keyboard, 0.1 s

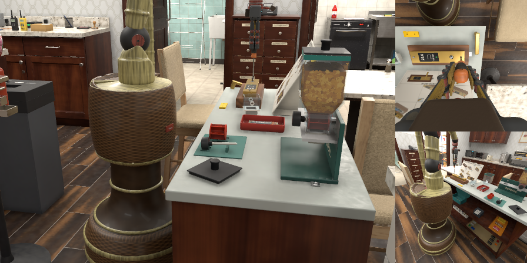R 274 236 1960, 1 100 -1, 15 1 99, 31. Base. Camera 1241, 0 33 94, 100 0 0

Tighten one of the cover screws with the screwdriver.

> e9 x31
